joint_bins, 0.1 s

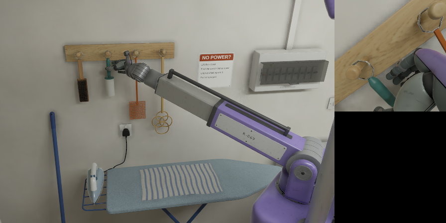R joints -10 106 228 131 35 -53, 949 89 1351, 91 36 -22, 38 -93 5, 50, tips 15 15 122, 21 79 123, 4 80 123, -13 80 119, -28 82 106. Torso joints 684. Camera -124 971 1765, 58 -70 -43, -77 -64 1

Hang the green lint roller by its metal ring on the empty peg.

127 129 119 127 129 128 138 128 128 128 128 128 128 128 128 128 128 128 128 128 128 128 128
